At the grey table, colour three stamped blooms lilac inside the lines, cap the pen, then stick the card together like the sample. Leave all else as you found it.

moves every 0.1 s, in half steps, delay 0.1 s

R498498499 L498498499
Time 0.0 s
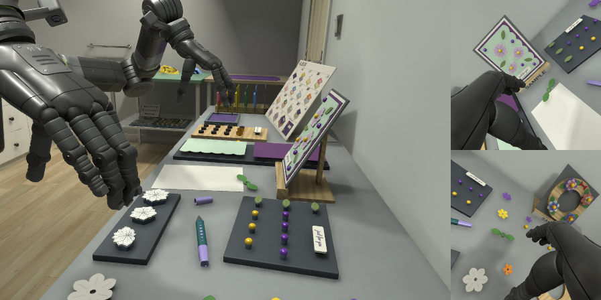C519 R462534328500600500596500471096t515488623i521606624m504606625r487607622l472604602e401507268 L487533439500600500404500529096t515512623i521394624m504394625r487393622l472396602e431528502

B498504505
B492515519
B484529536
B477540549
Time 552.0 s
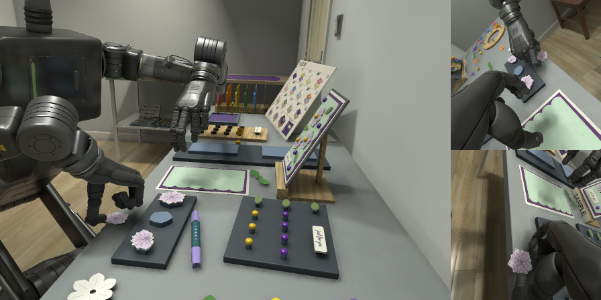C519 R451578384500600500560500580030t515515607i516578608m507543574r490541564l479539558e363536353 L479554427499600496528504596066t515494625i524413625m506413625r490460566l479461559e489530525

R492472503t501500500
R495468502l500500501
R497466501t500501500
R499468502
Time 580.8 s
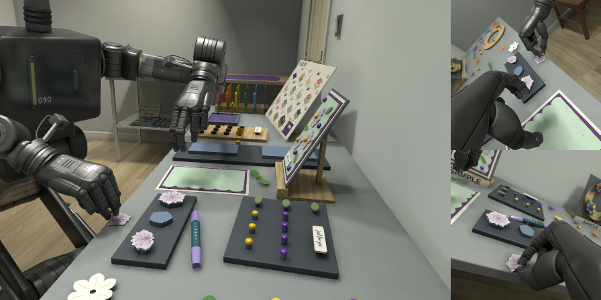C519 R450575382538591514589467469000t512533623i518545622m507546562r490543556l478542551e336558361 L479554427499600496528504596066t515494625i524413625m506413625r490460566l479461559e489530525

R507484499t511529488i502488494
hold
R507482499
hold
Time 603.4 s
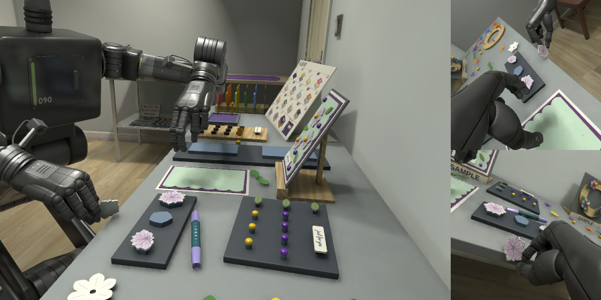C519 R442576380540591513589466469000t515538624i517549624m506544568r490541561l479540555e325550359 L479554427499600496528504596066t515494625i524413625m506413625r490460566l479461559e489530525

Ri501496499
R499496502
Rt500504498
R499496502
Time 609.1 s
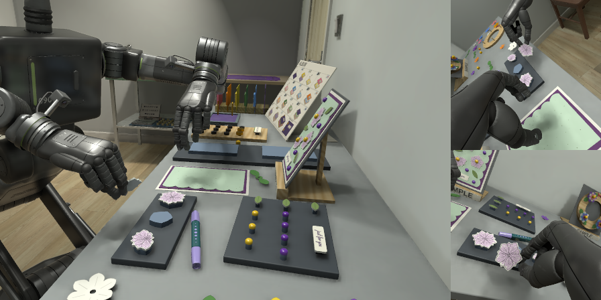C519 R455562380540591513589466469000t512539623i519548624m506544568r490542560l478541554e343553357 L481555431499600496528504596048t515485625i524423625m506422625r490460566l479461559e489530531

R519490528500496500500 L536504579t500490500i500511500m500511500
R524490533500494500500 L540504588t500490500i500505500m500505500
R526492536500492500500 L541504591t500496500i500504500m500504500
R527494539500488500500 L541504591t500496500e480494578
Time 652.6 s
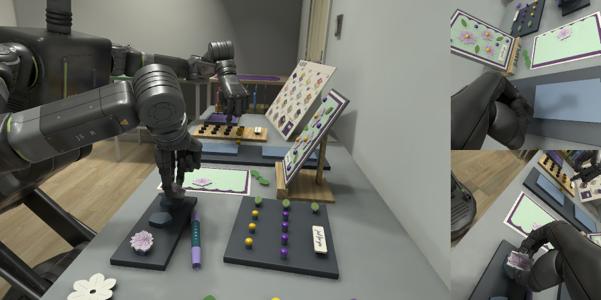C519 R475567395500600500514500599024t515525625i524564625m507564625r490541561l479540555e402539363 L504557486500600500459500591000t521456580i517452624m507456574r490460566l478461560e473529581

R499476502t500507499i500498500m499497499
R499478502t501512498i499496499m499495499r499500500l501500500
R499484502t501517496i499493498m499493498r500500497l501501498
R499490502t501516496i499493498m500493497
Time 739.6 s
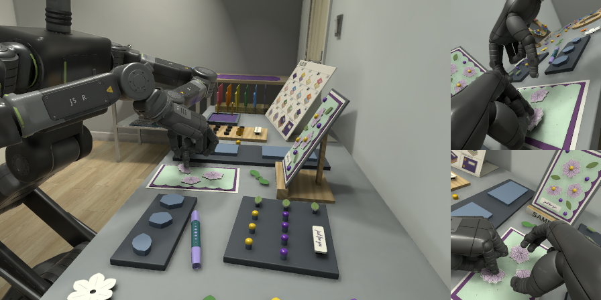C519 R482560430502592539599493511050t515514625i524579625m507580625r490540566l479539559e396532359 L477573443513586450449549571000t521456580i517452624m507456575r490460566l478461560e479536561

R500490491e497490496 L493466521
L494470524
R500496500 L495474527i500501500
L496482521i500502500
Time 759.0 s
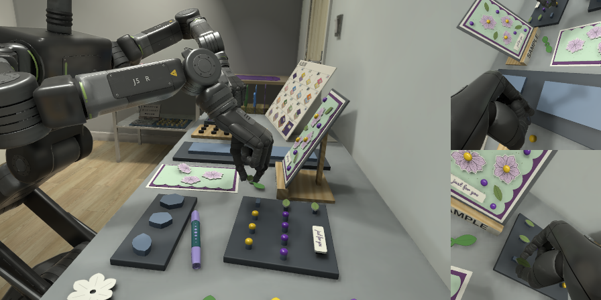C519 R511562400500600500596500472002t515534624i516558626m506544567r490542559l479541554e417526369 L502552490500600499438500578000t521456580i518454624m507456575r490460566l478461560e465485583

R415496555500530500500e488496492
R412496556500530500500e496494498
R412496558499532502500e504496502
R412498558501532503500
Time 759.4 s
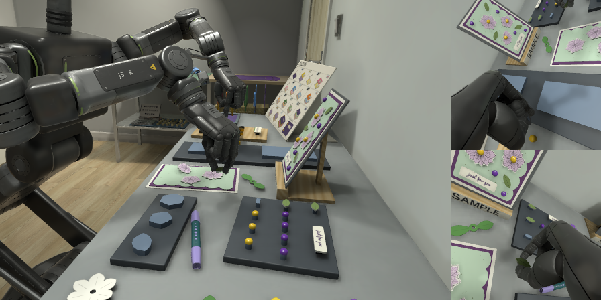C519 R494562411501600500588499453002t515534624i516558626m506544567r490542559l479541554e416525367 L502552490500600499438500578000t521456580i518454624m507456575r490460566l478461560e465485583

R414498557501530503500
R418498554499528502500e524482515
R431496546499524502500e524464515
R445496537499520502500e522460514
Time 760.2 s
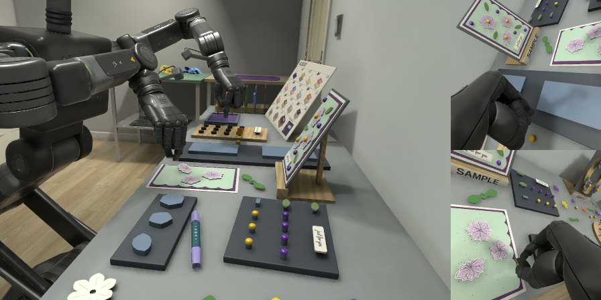C519 R470562427500600500571500430002t515534624i516558626m506544567r490542559l479541554e422518372 L502552490500600499438500578000t521456580i518454624m507456575r490460566l478461560e465485583

hold
hold
hold
hold
hold
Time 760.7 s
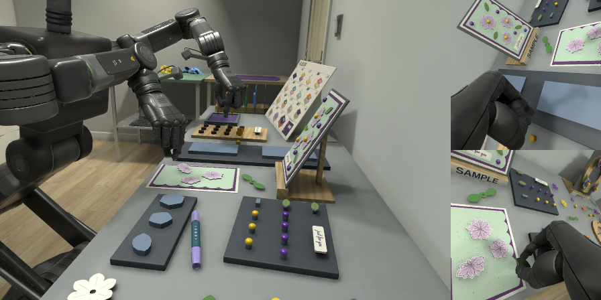C519 R470562427500600500570500429002t515534624i516558626m506544567r490542559l479541554e422518372 L502552490500600499438500578000t521456580i518454624m507456575r490460566l478461560e465485583

R497500501
hold
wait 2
R498506499
R498516499e498496499
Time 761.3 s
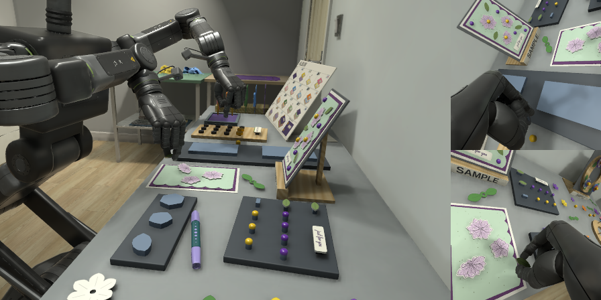C519 R470562427500600500570500429002t515534624i516558626m506544567r490542559l479541554e422518372 L502552490500600499438500578000t521456580i518454624m507456575r490460566l478461560e465485583

R498532499e498490499 L498498499
R500542500e500488500
R499544502e504492502
R499538502e504500502
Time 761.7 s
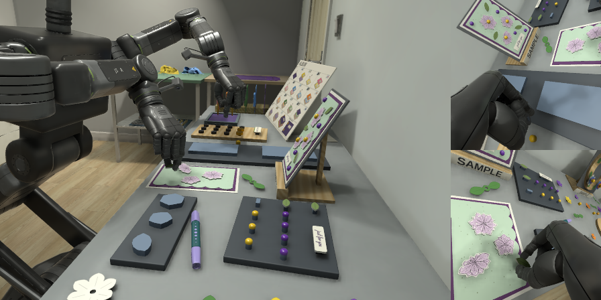C519 R470570427500600500570500429002t515534624i516558626m506544567r490542559l479541554e422517372 L502552490500600499438500578000t521456580i518454624m507456575r490460566l478461560e465485583

R500528500
R498520499
R497510501
R497506501t501505499i501495498
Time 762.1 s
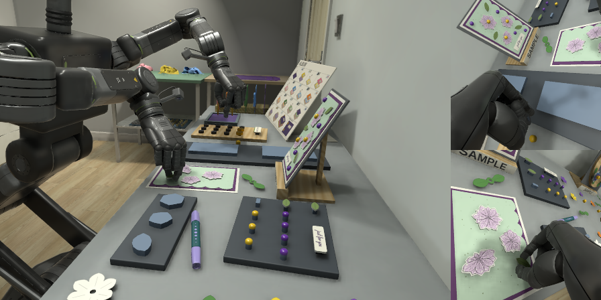C519 R470575427500600500570500429002t515534624i516558626m506544567r490542559l479541554e423518372 L502552490500600499438500578000t521456580i518454624m507456575r490460566l478461560e465485583

Rt500502500i500498500
Rt500499500i500501500
Rt500499500i500502500
Rt500499500i500503500
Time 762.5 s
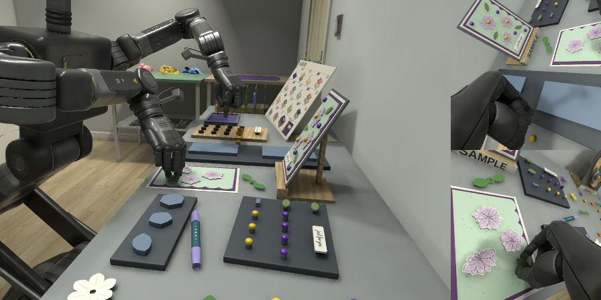C519 R470575427500600500570499429004t515532625i516559626m506544567r490542559l479541554e423518372 L502552490500600499438501578000t521456580i518454624m507456575r490460566l478461560e465485583

Rt500499500
Rt500498499i499503500
Rt501493500i499509500m500500502r500500502l500500502
Rt501493500i499510500m500500505r500499504
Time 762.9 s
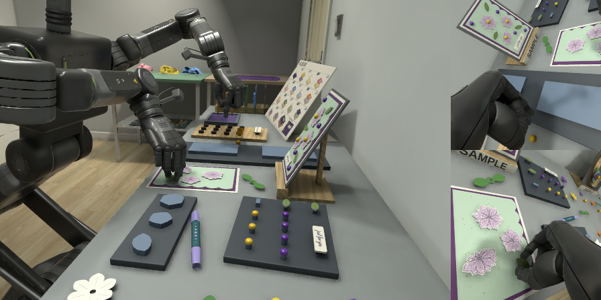C519 R470575427500600500570500429007t515530624i516560625m506544567r490542559l478541554e423518372 L502552490500600499438500578000t521456580i518454624m507456575r490460566l478461560e465485583

Ri499510500m500500505r500499505l500500503
Rt500496500i499507500m500500505r500499505
Rt500497500i499504500m500500502r500500502l500500502
Rt500501500i500501500m500500502r500500502l501498503
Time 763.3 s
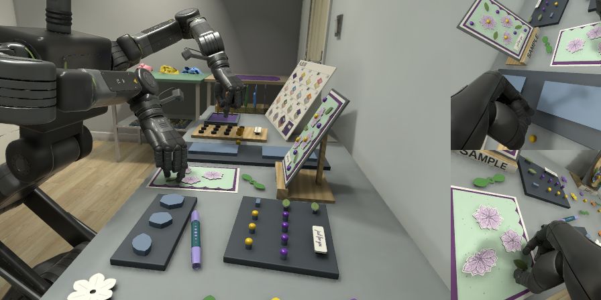C519 R470576427500600500570500429016t515526624i515570625m506544573r490540565l478541557e423518372 L502552490500600499438500578000t521456580i518454624m507456575r490460566l478461560e465485583

Rt500506499i501495499m500499500r500500499l501498501
Rt500507499i501494499m500500497r500500497l501499498
hold
Rm500500497r500500497
Rm500500497r500501497l500501498
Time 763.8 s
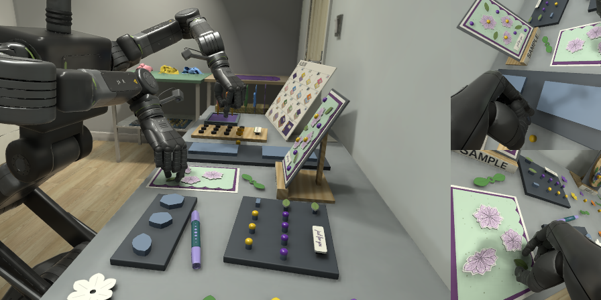C519 R470576427500600500570500429007t515532623i516565624m507544570r490540562l479539556e423519372 L502552490500600499438500578000t521456580i518454624m507456575r490460566l478461560e465485583

R498498499m500500497
R498496499t500501500l500501498
R498492499i500499500r500501499
R498486499t500501500m500500499r500501499
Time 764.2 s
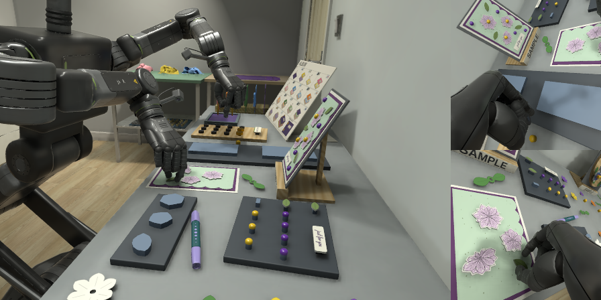C519 R470575427500600500570500429006t515533623i516564624m507544567r490541560l478541554e423518372 L502552490500600499438500578000t521456580i518454624m507456575r490460566l478461560e465485583

R497484501t500501500i500499500
R496484503502500501500t499496501i499504501m500500507r500499507l500498506
R493486505504500502500t499495501i499502501m500500505r500499504l500499503
R489490508504500505500i499502501
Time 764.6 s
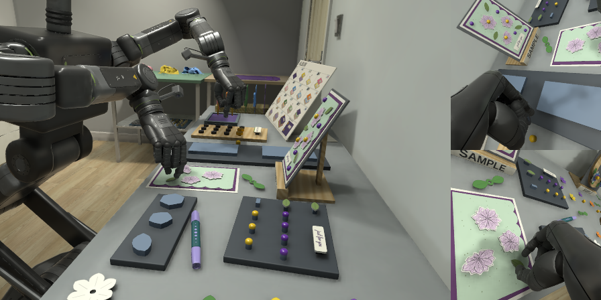C519 R469572428499600501570502429010t515530624i515566625m507543572r490541564l478539558e422517372 L502552490500600499438500578000t521456580i518454624m507456575r490460566l478461560e465485583

R486494511506500505500t500497501m499500502r500500502l501500502
R485500512508500506500
R486506511506500505500m500500502
R490510506504500505500l500500501
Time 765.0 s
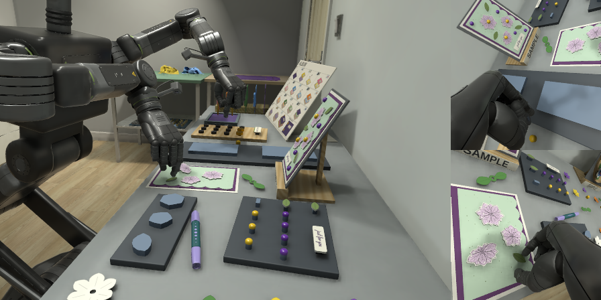C519 R467573430495600505570507429012t515528625i515566625m506543573r490541566l479539559e422518372 L502552490500600499438500578000t521456580i518454624m507456575r490460566l478461560e465485583

R494510503
R497508501m500500501
hold
hold
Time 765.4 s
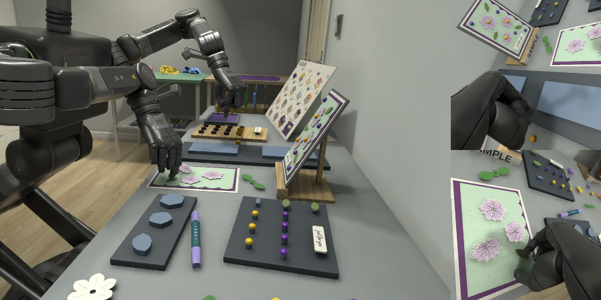C519 R466574430494600506570508429012t515527625i515566625m507543574r490541566l479539560e422519372 L502552490500600499438500578000t521456580i518454624m507456575r490460566l478461560e465485583

R498498499
hold
R498500499i500499500
hold
R497502501
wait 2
R497500501
R497494501
R497484501
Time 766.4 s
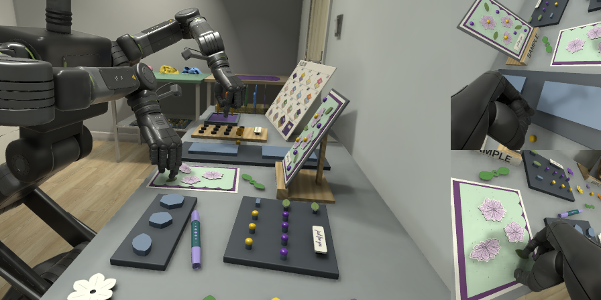C519 R466574430494600506570508429012t515527625i515566625m507543574r490541566l479539560e422519372 L502552490500600499438500578000t521456580i518454624m507456575r490460566l478461560e465485583

R501474498
R510466494501498498500
R520464488501494498500
R536464478498490499500
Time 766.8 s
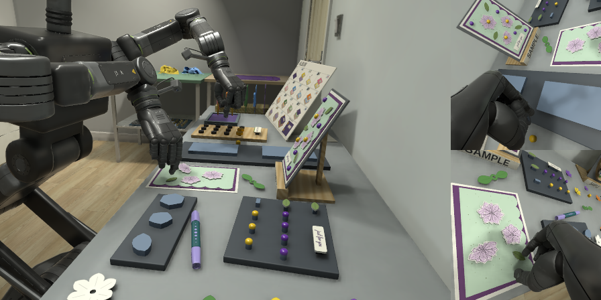C519 R468569429494600506571508430012t515527625i515566625m507543574r490541566l479539560e421516371 L502552490500600499438500578000t521456580i518454624m507456575r490460566l478461560e465485583

R552468469498486499500
R571474458499482497500e485484490
R583480448497478496500e485488490
R589484445497476496500e490494493
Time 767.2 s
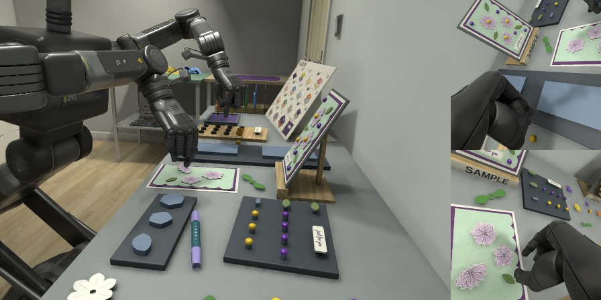C519 R480564422494600505578507438012t515527625i515566625m507543574r490541566l479539560e418513369 L502552490500600499438501578000t521456580i518454624m507456575r490460566l478461560e465485583

R592484444497474496500e498496499
R595484443498474495500
R594482445498474495500
R592484444498474495500
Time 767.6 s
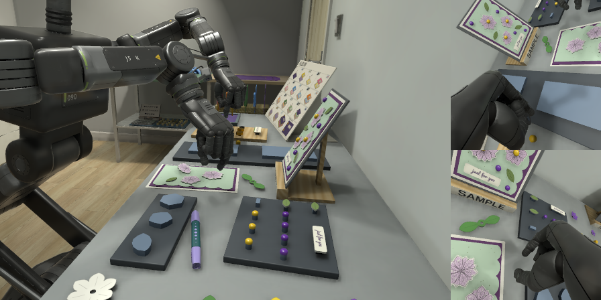C519 R499561411496600502588505453012t515527625i515566625m507543574r490541566l479539560e419513370 L502552490500600499438500578000t521456580i518454624m507456575r490460566l478461560e465485583

R591484446498476495500
R593486447498476495500
R589486449498476495500e534500529
R577488456498478495500
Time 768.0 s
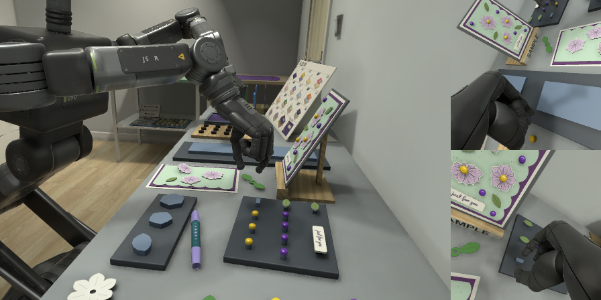C519 R518558400498600501595503469012t515527625i515566625m507543574r490541566l479539560e425513374 L502552490500600499438500578000t521456580i518454624m507456575r490460566l478461560e465485583

R561488464498484495500
R541492476499488497500
R525496486
R510496494499496497500
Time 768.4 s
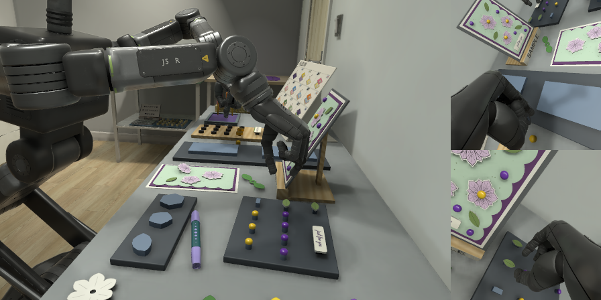C519 R530556393499600500598501479012t515528625i515566625m507543574r490541566l479539560e430514379 L502552490500600499438500578000t521456580i518454624m507456575r490460566l478461560e465485583

hold
hold
hold
R499508502
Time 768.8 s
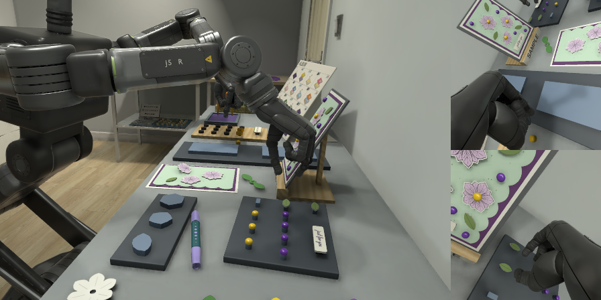C519 R531556392500600500598500480012t515528625i515566625m507543574r490541566l479539560e430514379 L502552490500600499438500578000t521456580i518454624m507456575r490460566l478461560e465485583

R499518502
R497532501
R498542499
R498550499
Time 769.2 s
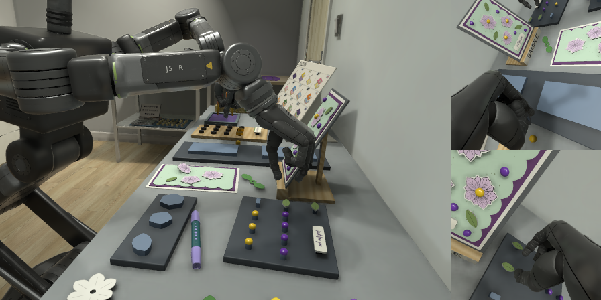C519 R531561393500600500598500480012t515528625i515566625m507543574r490541566l479539560e430517379 L502552490500600499438500578000t521456580i518454624m507456575r490460566l478461560e465485583

R498550499
R497540501
R497528501e503508504
R497516501
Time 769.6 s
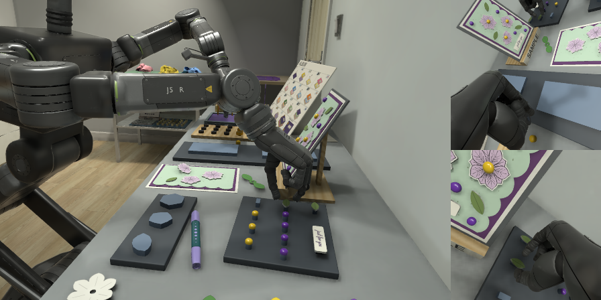C519 R531571392500600500598500480012t515528625i515566625m507543574r490541566l479539560e430521379 L502552490500600499438500578000t521456580i518454624m507456575r490460566l478461560e465485583

R497506501
hold
hold
Rt500504500i500498500
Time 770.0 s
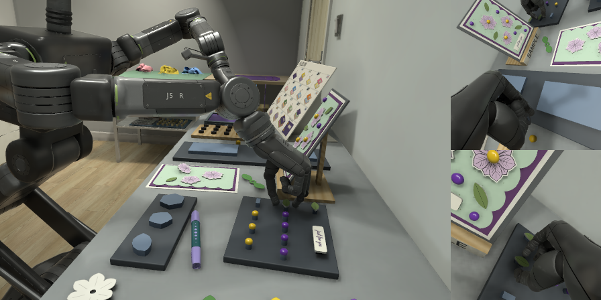C519 R531573392500600500598500480012t515528625i515566625m507543574r490541566l479539560e430521379 L502552490500600499438500578000t521456580i518454624m507456575r490460566l478461560e465485583

Rt500506500i500495500
Rt500506500
Rt500506500i500495500
Rt500505500i501495500
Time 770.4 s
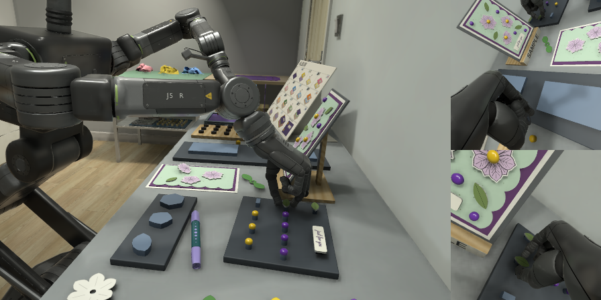C519 R531572392500600500598500480004t515534625i515561626m507543574r490541566l479539560e430521379 L502552490500600499438500578000t521456580i518454624m507456575r490460566l478461560e465485583

Ri500499500
Rt501505498i501496498m500500499l500500499
Rt501506498i501494498m500500497r500500497l501500497
Rt501508498i501492498
Rm500500497r500500497
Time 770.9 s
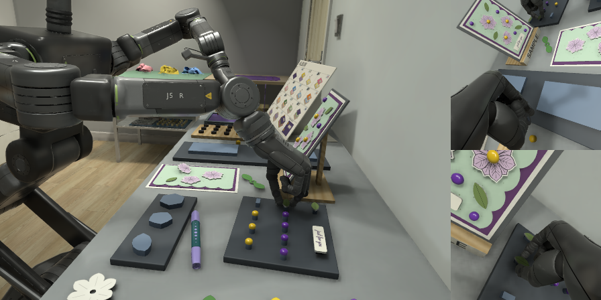C519 R531572392500600500598500480002t515535625i516560625m507543572r490541564l479539557e430521379 L502552490500600499438500578000t521456580i518454624m507456575r490460566l478461560e465485583

Rm500500497r500500497l500500497
Rm500500497
hold
Rm500500497r500501498l500501499
hold
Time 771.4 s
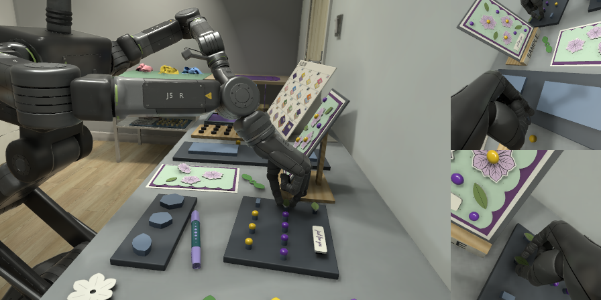C519 R531572392500600500598500480002t515535625i516560626m507544568r490541560l479540554e430521379 L502552490500600499438500578000t521456580i518454624m507456575r490460566l478461560e465485583

hold
R500496500
R500492500
R497486501
R497480501
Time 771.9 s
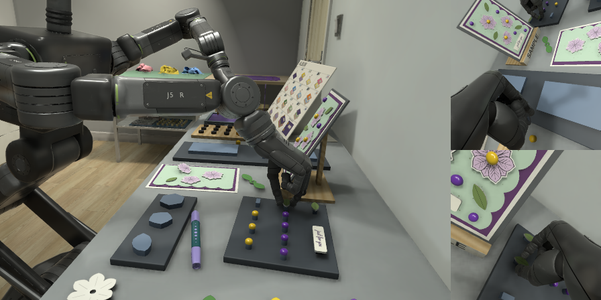C519 R531571392500600500598500480002t515535625i516559626m507544567r490541560l479540554e430521379 L502552490500600499438500578000t521456580i518454624m507456575r490460566l478461560e465485583

R497472501
R497466501
R497462501
R498462499
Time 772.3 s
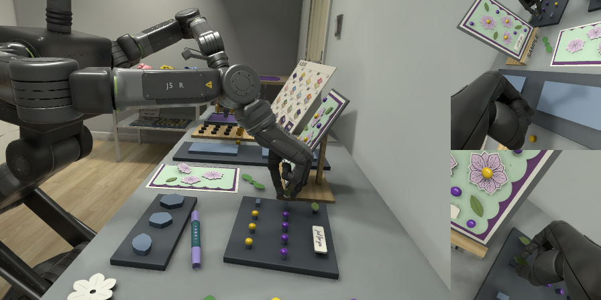C519 R531565393500600500598500480002t515535625i516559626m507544567r490541560l479540554e430518379 L502552490500600499438500578000t521456580i518454624m507456575r490460566l478461560e465485583

R498474499
hold
hold
R490498506500498500500
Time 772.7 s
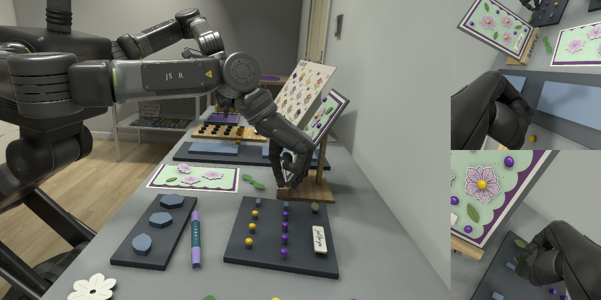C519 R531562393500600500598500480002t515535625i516559626m507544567r490541560l479540554e430517379 L502552490500600499438500578000t521456580i518454624m507456575r490460566l478461560e465485583

R480498512
R464496522500498500500
R448496531500496500500
R431496546500494500500e462492465
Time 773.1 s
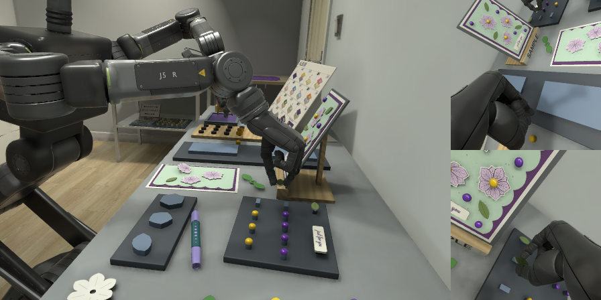C519 R525562397500600500598500482002t515535625i516559626m507544567r490541560l479540554e425517375 L502552490500600499438500578000t521456580i518454624m507456575r490460566l478461560e465485583

R420496555502492501500e459492465
R416496562502490501500e460494468
R416496567500490500500e465496475
R415498573499490502500
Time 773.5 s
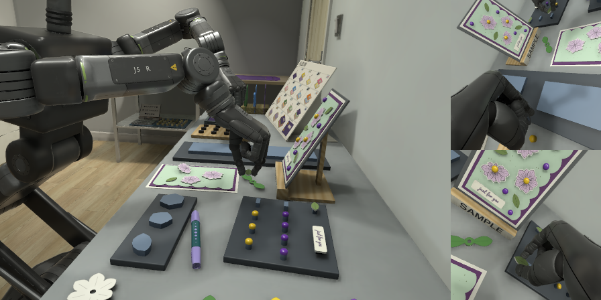C519 R508562409501600500599499488002t515535625i516559626m507544567r490541560l479540554e417516368 L502552490500600499438500578000t521456580i518454624m507456575r490460566l478461560e465485583

R420496576501488503500
R427498579502488501500
R434498585502486501500
R441498589500486500500e517492511
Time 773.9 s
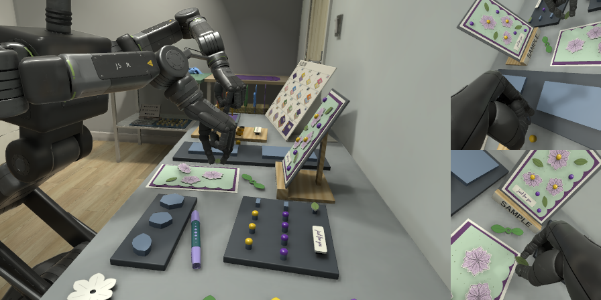C519 R493562425501600500600499497002t515535625i516559626m507544567r490541560l479540554e415516366 L502552490500600499438500578000t521456580i518454624m507456575r490460566l478461560e465485583

R452498588499486502500
R466496579499486502500
R477496567502488501500
R486498549502492501500
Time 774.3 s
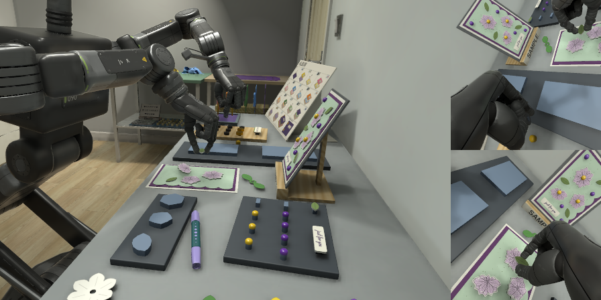C519 R485562442500600500600500507002t515535625i516559626m507544567r490541560l479540554e420515371 L502552490500600499438500578000t521456580i518454624m507456575r490460566l478461560e465485583

R493498530
R497498514500498500500
hold
hold
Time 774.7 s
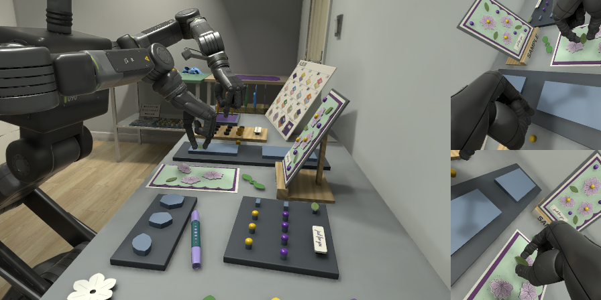C519 R485562445500600500600500508002t515535625i516559626m507544567r490541560l479540554e423515372 L502552490500600499438500578000t521456580i518454624m507456575r490460566l478461560e465485583

hold
R498506499
R498516499
R498530499
R500542500
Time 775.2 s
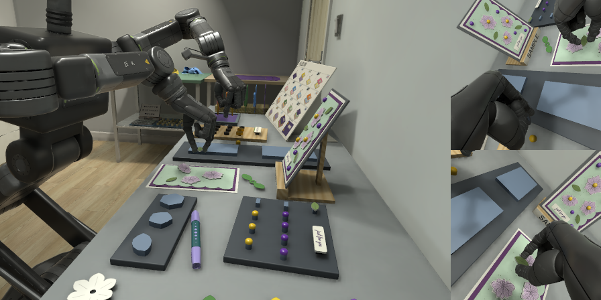C519 R485565445500600500600500508002t515535625i516559626m507544567r490541560l479540554e423517372 L502552490500600499438500578000t521456580i518454624m507456575r490460566l478461560e465485583

R498544499
R498540499e499516502
R498528499
R498518499
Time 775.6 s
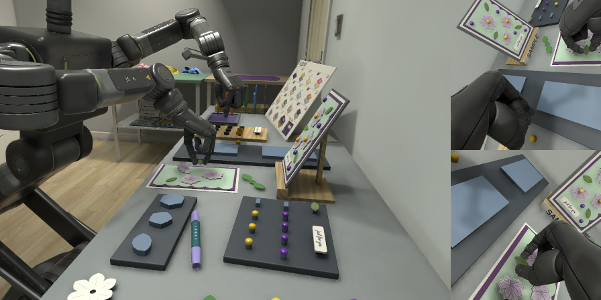C519 R485573445500600500600500508002t515535625i516559626m507544567r490541560l479540554e423520373 L502552490500600499438501578000t521456580i518454624m507456575r490460566l478461560e465485583

R497512501
R500506500t501506498i501495499
Rt500502500i500498500
Rt500499500i500501500
